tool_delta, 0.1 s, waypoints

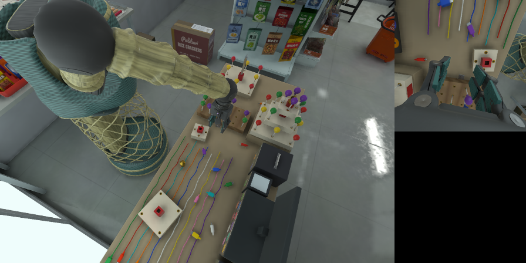R 114 743 480, 0 100 -1, -83 0 55, 54. Base. Camera 1704, 2 86 51, 100 -2 0

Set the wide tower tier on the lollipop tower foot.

R608500501500502496500 B500500500
